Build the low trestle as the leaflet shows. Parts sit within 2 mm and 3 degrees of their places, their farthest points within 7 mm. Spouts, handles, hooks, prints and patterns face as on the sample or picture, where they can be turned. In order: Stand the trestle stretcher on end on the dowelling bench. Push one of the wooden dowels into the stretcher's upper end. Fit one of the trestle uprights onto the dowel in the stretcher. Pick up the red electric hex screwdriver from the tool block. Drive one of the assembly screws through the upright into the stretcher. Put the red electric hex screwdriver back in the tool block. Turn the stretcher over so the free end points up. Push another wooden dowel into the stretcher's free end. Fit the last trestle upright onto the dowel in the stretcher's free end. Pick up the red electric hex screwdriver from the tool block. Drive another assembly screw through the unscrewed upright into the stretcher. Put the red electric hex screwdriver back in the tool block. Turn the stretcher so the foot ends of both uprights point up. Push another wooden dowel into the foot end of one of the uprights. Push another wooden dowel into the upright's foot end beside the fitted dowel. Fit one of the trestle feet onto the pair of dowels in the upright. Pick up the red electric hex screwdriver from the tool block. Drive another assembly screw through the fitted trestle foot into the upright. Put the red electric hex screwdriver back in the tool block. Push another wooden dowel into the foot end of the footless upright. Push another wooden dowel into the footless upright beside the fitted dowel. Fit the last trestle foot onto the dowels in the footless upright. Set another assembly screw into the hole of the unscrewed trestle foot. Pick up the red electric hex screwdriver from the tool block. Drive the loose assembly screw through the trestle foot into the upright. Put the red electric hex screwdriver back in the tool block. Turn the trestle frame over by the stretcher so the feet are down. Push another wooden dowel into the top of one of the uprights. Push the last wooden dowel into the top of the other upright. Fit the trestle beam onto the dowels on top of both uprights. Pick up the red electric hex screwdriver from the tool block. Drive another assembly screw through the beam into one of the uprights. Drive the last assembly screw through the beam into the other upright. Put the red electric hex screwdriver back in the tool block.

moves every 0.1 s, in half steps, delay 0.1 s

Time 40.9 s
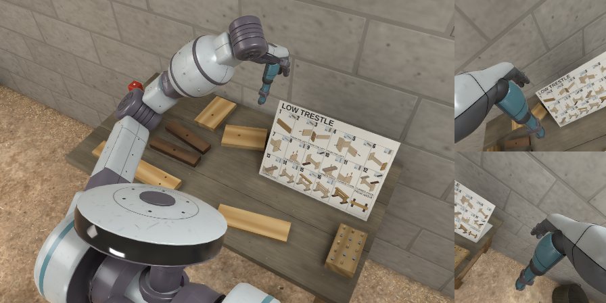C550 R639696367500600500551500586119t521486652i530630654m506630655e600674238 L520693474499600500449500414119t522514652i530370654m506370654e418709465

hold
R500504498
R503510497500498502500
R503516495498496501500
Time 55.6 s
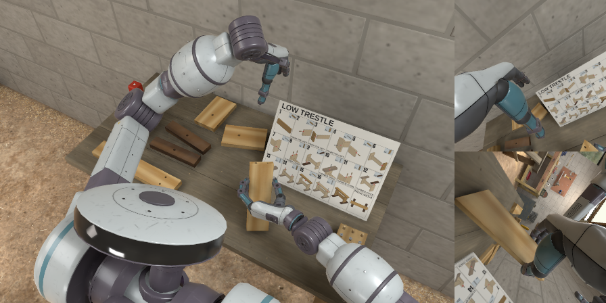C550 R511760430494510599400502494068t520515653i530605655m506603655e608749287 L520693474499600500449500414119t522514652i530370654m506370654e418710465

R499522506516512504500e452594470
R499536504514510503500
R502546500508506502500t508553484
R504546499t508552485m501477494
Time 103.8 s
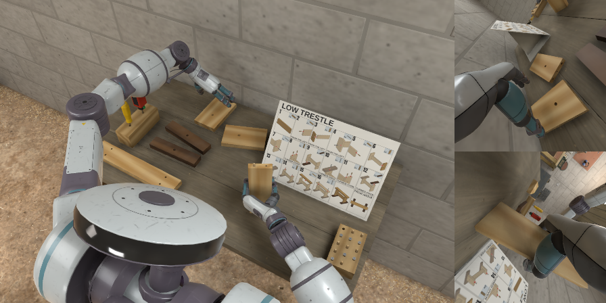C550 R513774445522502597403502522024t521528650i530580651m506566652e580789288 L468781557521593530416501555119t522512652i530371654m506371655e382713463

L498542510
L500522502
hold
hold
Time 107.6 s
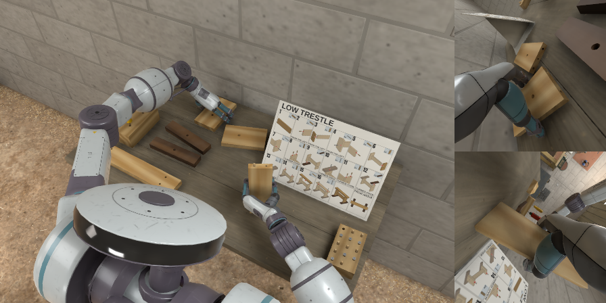C550 R513774444522502597403502522024t521528650i530580651m506566652e580789288 L467800555521593531416500555119t522512652i530371653m506371655e384722462

hold
Rt506543486i499485496
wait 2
Li501501500
Li501503501
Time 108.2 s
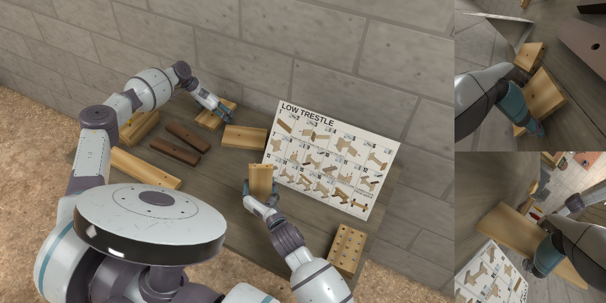C550 R513774444522502597403502522024t523528650i529579650m506566651e580789288 L467800555521593531416500555119t522512652i530372654m506371655e384722462

Li501504501
Li500506502
Li500507502
Li500507502
Li500507502
Li500507502
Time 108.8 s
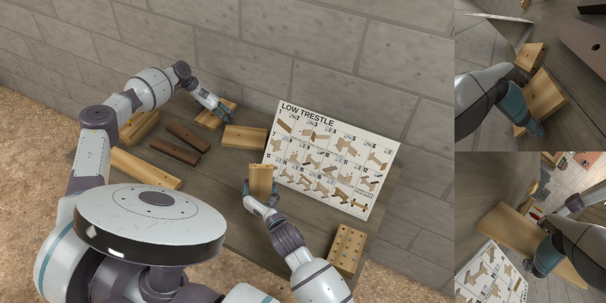C550 R513774444522502597403502522024t523528650i529579650m506566651e580789288 L467800555521593531417501555118t522512652i529376655m506371655e384722462

Li500507502
Li501507501
hold
L500504502t500492502i501502501m500502500
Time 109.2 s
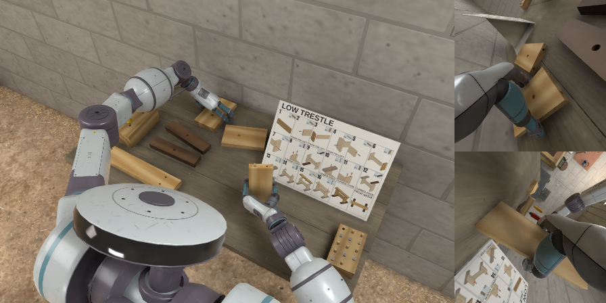C550 R513774444522501597403502522024t523528650i529579650m506566651e580789288 L467800555522593531417501555117t522512652i529379656m506371655e384722462

Rt503543486 Lt500490502i501502500m500504500
Lt500491501i501501499m500504500
Li501495499m500504500
Lt499502500m500505500
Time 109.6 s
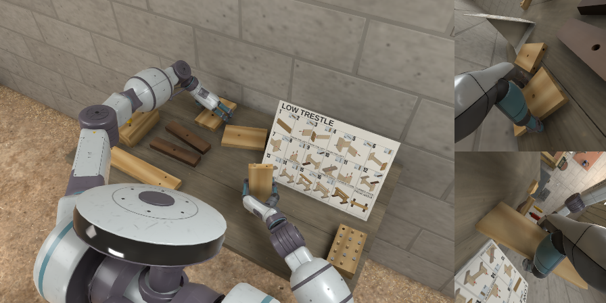C550 R513774444522501597403502522024t522528650i529579650m506566652e580789288 L467800555521593531416501555106t522503653i529378655m506375655e384722462

hold
Lt500503500i500499500m500505500
L500500500i500498500m500505500
Lm500505500
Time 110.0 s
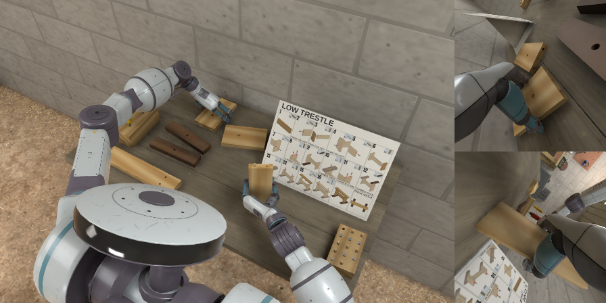C550 R513774444522501597403502522024t522528650i529579650m506566652e580789288 L467800555521593531416500555108t521506653i530374655m506381655e384722462

Lt500496501i500501500m500501500
Lt501474503i500516504m500507500
Lt502453500i499530505m500514499
Lt502445495i499536503m500521498
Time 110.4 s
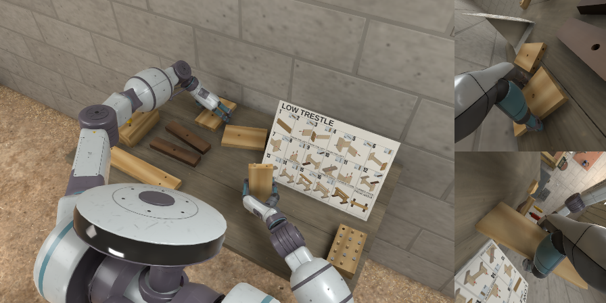C550 R513774444522501597403502522024t522528650i529579650m506566652e580789288 L467800555521593531417500555098t522499655i529379656m505381655e384722462

Li500533503m501523498
hold
Ri500487498
hold
hold
Rt503543485i500485496
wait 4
L500484502
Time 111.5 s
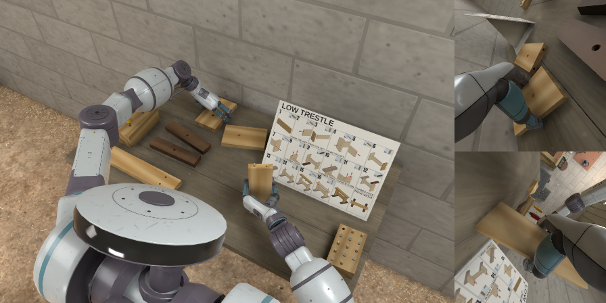C550 R513774444522502597403502522024t522528650i530579650m506566652e580789288 L467800555521593531416501555098t522498655i529379656m506381655e384722462

L500464502
L500452500t500448495
L500456498e491472504
L500474500
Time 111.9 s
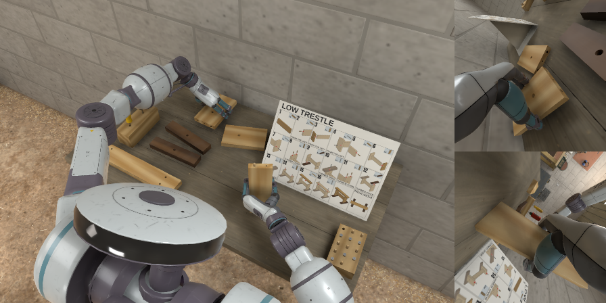C550 R513774444522502597403502522024t521528650i530579650m506566652e580789288 L467792555521593532416500555098t521499655i530380656m506381655e382718463

hold
hold
hold
L502482492500496500500
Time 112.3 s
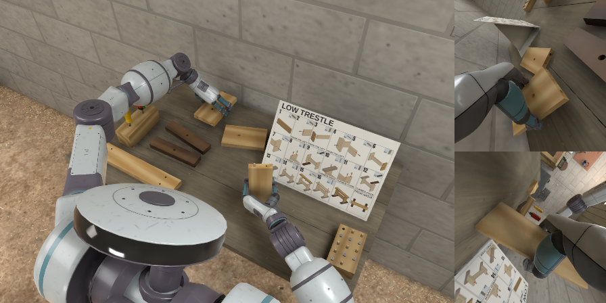C550 R513774445522502597403502522024t521528650i530579650m506566652e580789289 L467791555521593532416500555098t520499655i530380656m506381655e382717463

L505466481500490500500
L511458464500480500500t503448495i499530503
L519460447500472500500
L523460438500466500500
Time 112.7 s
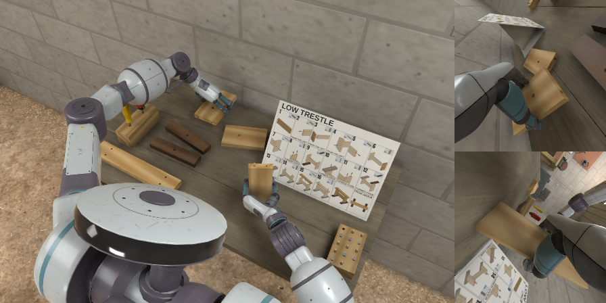C550 R513774445522502597403502522024t521528650i530579650m506566652e580789288 L470783548515593534409499542098t521499655i530379656m506381655e370711460

L524458436499464498500e437452481
L524458434499466498500e449444482
L522458433500466498500
L524458434500464498500
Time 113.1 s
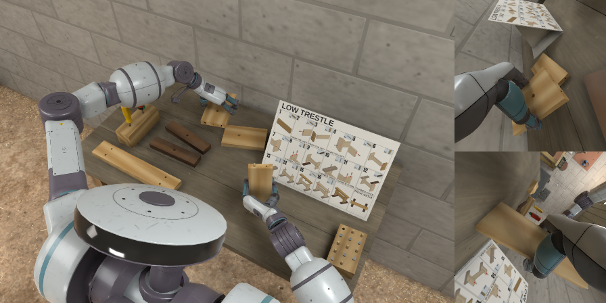C550 R513774444522502597403502522024t521528650i530579650m506566652e580789288 L474776536507593537402499520098t521499655i530379656m506381655e358699456

L524460434499464498500
L524458436499466498500
L524460436498466500500t504448495m499524499
L524462436498464501500e503462497
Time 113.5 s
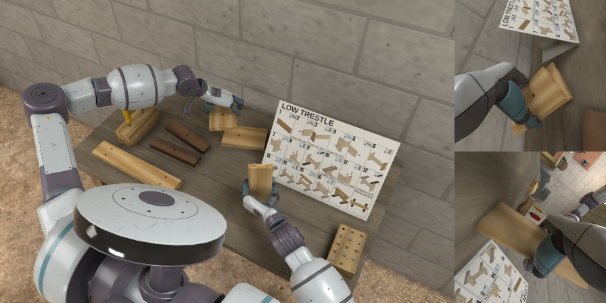C550 R513774444522502597403501522024t521528650i530579650m506566652e580789288 L478767522498592538400500493098t521499655i530379656m506381655e355690454

L526460436498464500500e512468501
L526458436498464500500e514472501
Re502498500 L523458438500464500500
L523460438500464500500
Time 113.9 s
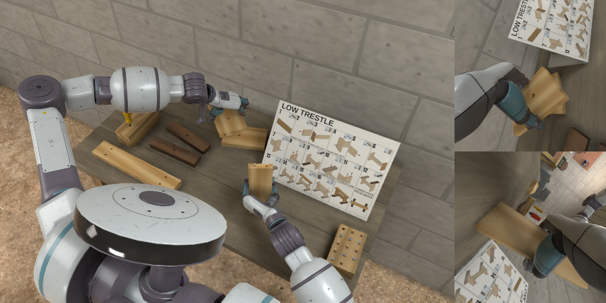C550 R513774444522502597403501522024t521528650i530579650m506566652e580789289 L483759508487593535406500466098t522499655i529379656m505382655e358683454

L525456438500464500500
L523464438498464501500
Rt504543486i499487498 L525458438500464500500
L525460438500464500500
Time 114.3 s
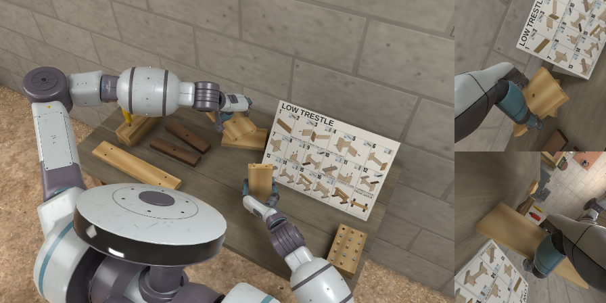C550 R513774445522502597403502522024t521528650i530580651m506566652e580789289 L488749492478593530421500439098t522499655i529379656m505382655e366677456

L525460438500464502500t501448495i500530503m501523498
L525460438500464502500
Ri500484496 L526460436500464502500e574458508
L523460438498464501500e578452502
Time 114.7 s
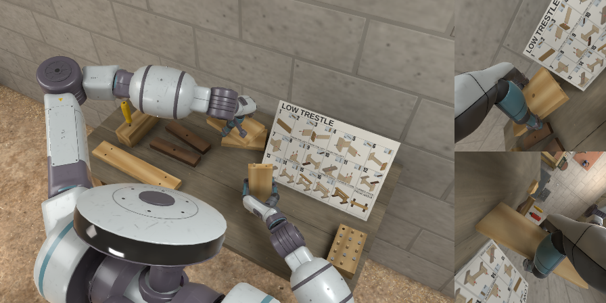C550 R513774445522502597403502522025t521528650i529581651m506566652e580789289 L493741480472593524437501422098t522499655i529379656m506382655e380670459

L523460438498464501500
L523458438500464502500
L523460438500464502500
L525460438498464501500e582460491
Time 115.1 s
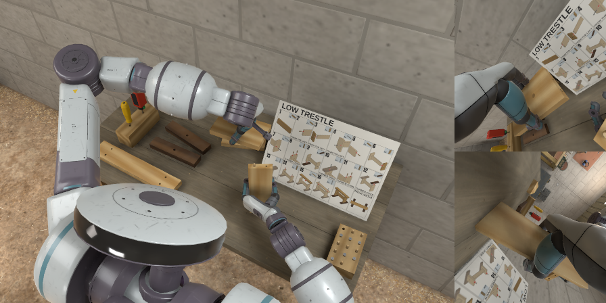C550 R513774444523501597403502522024t521528650i529580651m506566652e580789289 L497732466467593515460501408098t522499655i529379656m506382655e396661458

L525460438498464501500e581458487
L523462440497464503500e578438474
L519466445497468503500e569436469
L517470457500476502500e551454475
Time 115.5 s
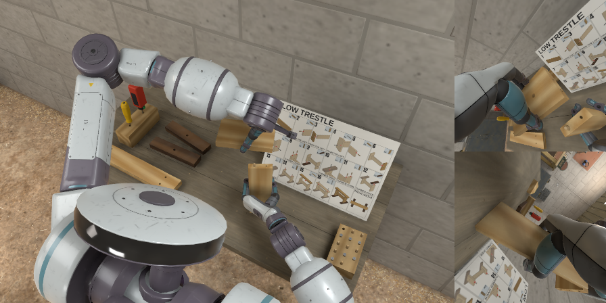C550 R513774445523502597403502522024t521528650i529580651m506566652e580789289 L502724453463593505486500401098t522499655i529379656m506382655e411650454

L511480472498484501500e536466480
L505490487498492501500e518476486
Lt500448495i500529503
L498502500500498500500
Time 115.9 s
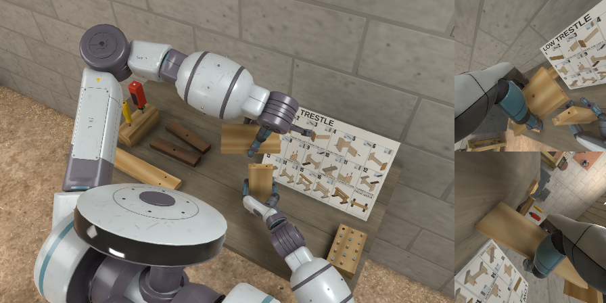C550 R513774444522502597403502522024t521528650i529580651m506566652e580789289 L504721447462593501496500400098t522499655i530379656m506382655e416645451

hold
hold
L500498500
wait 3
L508506485
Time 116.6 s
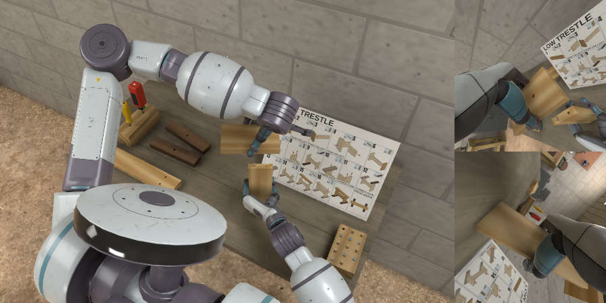C550 R513774444522502597403502522024t521528650i529580651m506566652e580789289 L504721448463593501497500400098t521499655i530379656m506382655e416645451

L516514467498502500500
L521518454498504500500
L525520448
L521524454498502500500e541500493
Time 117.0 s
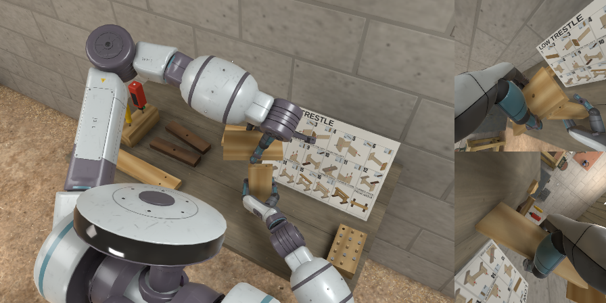C550 R513774444522502597403502522024t521528650i529580651m506566652e580789289 L507724440463593501496499400098t521499655i530379656m506382655e423646450

L517528463498502500500
L509526480
L504522493
L500514500
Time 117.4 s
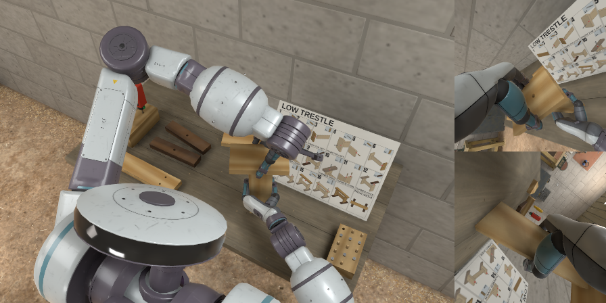C550 R513774444522502597403502522024t521528650i529580651m506566652e580789289 L510730433463593501494499400098t521499655i530379656m506382655e428647450

L498508501
L498506501
L498504500
L498504500
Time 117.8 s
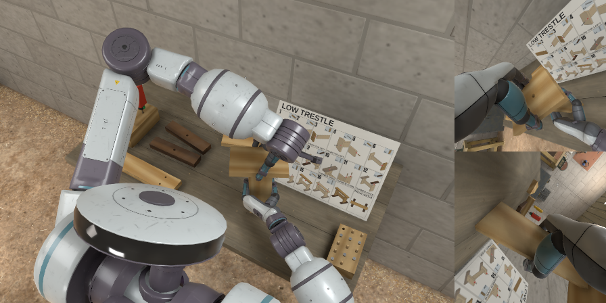C550 R513774444522502597403502522024t521528650i529580651m506566652e580789289 L510732434463593501495498400098t521499655i530379656m506382655e428648451

L500504500
hold
Lt503448495i500528503
hold
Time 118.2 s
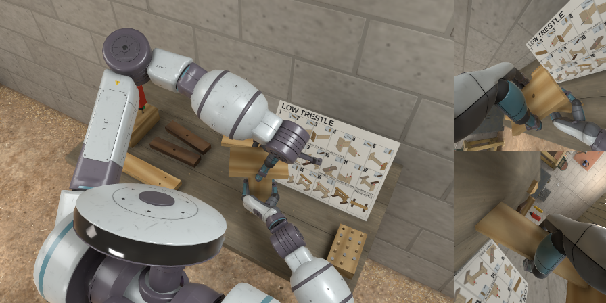C550 R513774444522502597403502522024t521528650i529580651m506566652e580789289 L510732434463593501495499400098t520499655i530379656m506381655e428648451

hold
L500510500e503492495
L500518500e506486491
L500520500e506486491
L498522500e506488491
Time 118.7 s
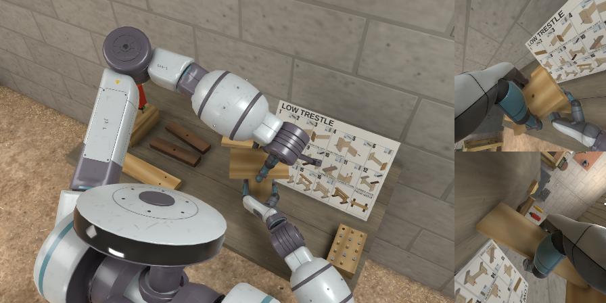C550 R513774444522501597403501522024t521528650i529580651m506566652e580789288 L510734434464593501494499400098t520499655i530379656m506382655e429646449

L496526499e507498498
L496526501t504447494i499533502m500520498
L496528501
hold
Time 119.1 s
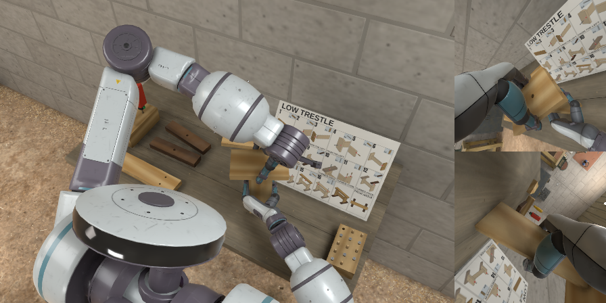C550 R513774444523501597403501523024t521528650i529580651m506566652e580789288 L511735433464593502495500400098t518500654i528381656m505382655e430644448

hold
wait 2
L493516502
L493510502
L495504503
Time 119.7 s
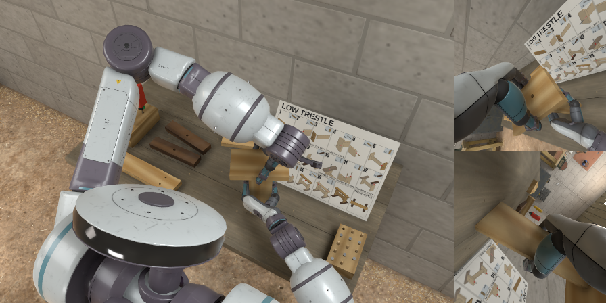C550 R513774444522501597403501522024t521528650i529580651m506566652e580789288 L510735433464593502495500400097t519500654i528382656m505382654e430644448

L496500501t503459499i500523503m501514500
L498500500t500486501i500508501m500505500
Lt499500500i499501500m499500500
Lt499501500i499501500m499500500
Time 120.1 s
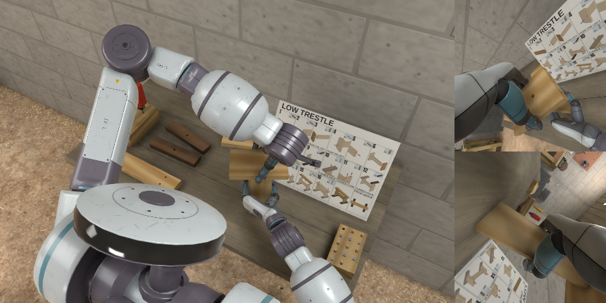C550 R512774444522501597403502522024t521528650i529580651m506566652e580788288 L510735434464593501494499400099t520501654i529380656m506381655e429644448

Li500500501m500499500
Lt499500500
Lt499502500i500499500m500497500
Lt499503500i500501500m500496500
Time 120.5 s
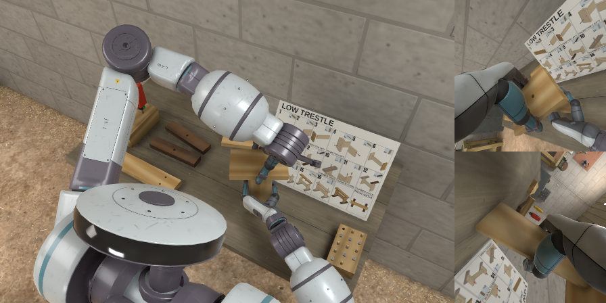C550 R513774444522501597403502522024t521528650i529580651m506566652e580789288 L510735434463593501494499400104t520503654i528377656m505380655e429644448

Lm500497500
hold
hold
hold
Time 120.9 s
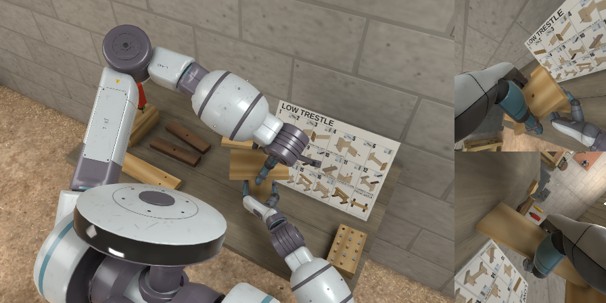C550 R513774444522501597403502522024t521528650i529580651m506566652e580789288 L510735433463593501495499400109t519506654i528377655m505377655e429644448

Li500502501
hold
hold
L500482500
L497460503500502502500t503502500i502496499m500501500
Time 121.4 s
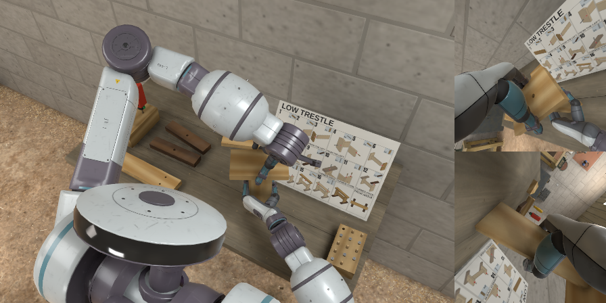C550 R513774444522501597403501522024t521528650i529580651m506566652e580789288 L510733434463593501495499400109t519506654i528377656m505377655e429644448

L484446517t503499500m500505500e465472490
L465446533501504504500t502495500m500508500
L446468553502508507500t500491500m500510500
L434496569502508507500i500499500m500511500
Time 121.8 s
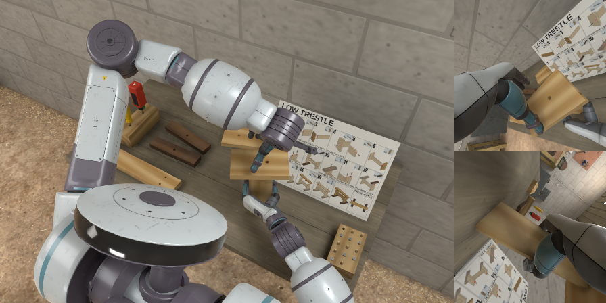C550 R513774444522501597403501522024t521528650i529580651m506566652e580789288 L503723440460592503491499400102t521501655i530373654m505384655e418640448

L428512577502508507500m500511500e414514514
L426512575504510509500t500497499m500511500e416512509
L427510573504510509500t500493499m500511500e416516507
L429510571504510507500t500491500m500505500e417520505
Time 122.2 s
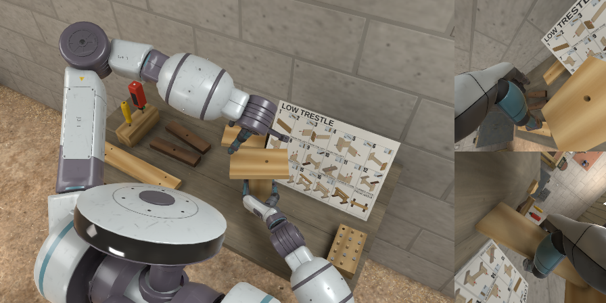C550 R513774444522502597403501522024t521528650i529580651m506566652e581789289 L487726457455589507484500401088t521495654i530374655m505399655e399643450

L429510573504510507500t500491500m500504500e417520503
L427510573502510509500t500491500e418522499
L429512573502510509500t500497500m500501500e415540504
L429512573504510507500t501492499i500508502m500505499e414560508
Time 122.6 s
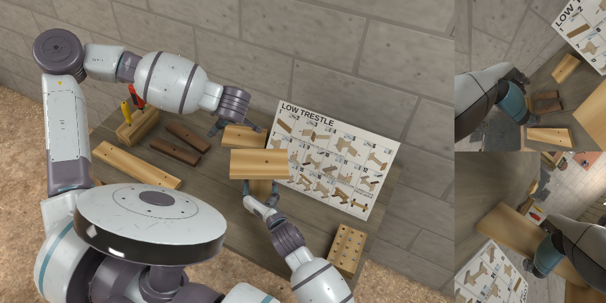C550 R513774444522502597403501522024t521528650i529580651m506566652e581789289 L471728473451586512477500403076t521485654i530374655m505402655e381650451

L429510573504510507500t500502500i500499500m500501500e415556502
L427510573504510507500t500499500i500500499e418562499
L427512573504510509500t500499500i500500498e421556493
L427512573504510509500t500498500i500505499e424558490
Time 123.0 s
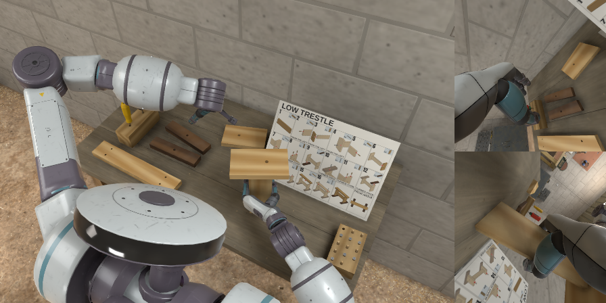C550 R513774444522502597403502522024t521528650i529580651m506566652e581788289 L455730490447583518469501405071t522483653i530379656m505404655e363663451

L427510573504508507500t500498500i500505498e427560487
L426510575504508507500i500506499
L429512573504510509500i500507500e437548481
L429510573504510507500i500509500e437552479
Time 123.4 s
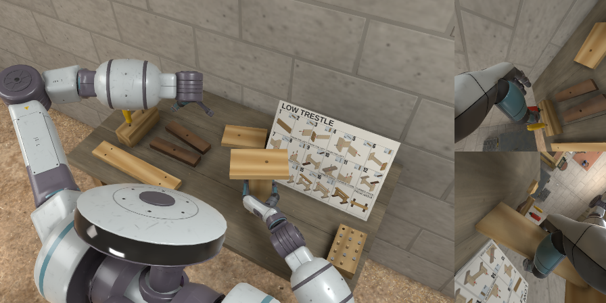C550 R513774444522502597403502522024t521528650i529580651m506566652e581789289 L439732506443579524463501407065t522481653i530388655m505403655e348674447

L427512573504510507500i500510500e444544476
L427510573504510509500i500511500e448534475
L429510571504510509500t500493499i500504500m500502499e453526474
L429510573502510507500t502473495i500514499m501509498e457520473
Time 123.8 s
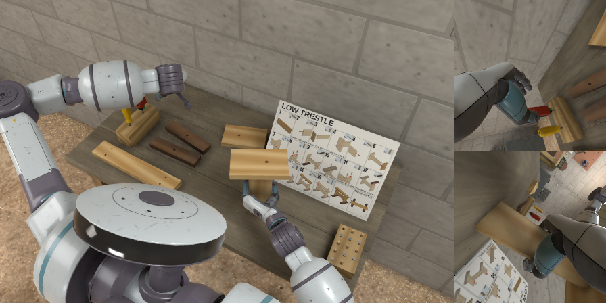C550 R513774444522501597403502522024t521528650i529580651m506566652e580788288 L423734522440575529456501410058t522480653i530400655m505404654e337682442

L427512573502510507500t500501500i500502500m500499500e464524477
L429514571504510507500i500501500e464522477
L436530561505508505500m500495501e472520481
L443546548503506503500
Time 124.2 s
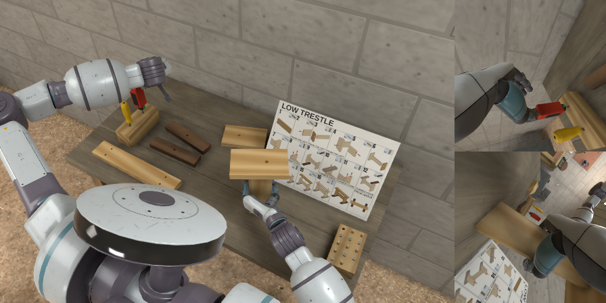C550 R513774445522501597403502522024t521528650i529580651m506566652e580789289 L407738537439571535451500413055t522479653i530403655m506404654e330686438

L460548529
L477536517
L492520506
L498506501500500500500
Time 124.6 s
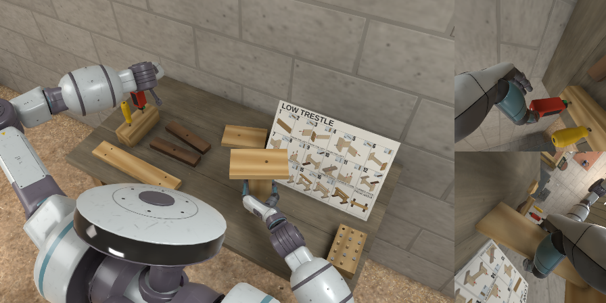C550 R513774445522502597403502522024t521528650i529580651m506566652e581789289 L401746542439571536449500414057t522480653i530403655m506403654e328690436

hold
hold
hold
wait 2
L490516500500502500500
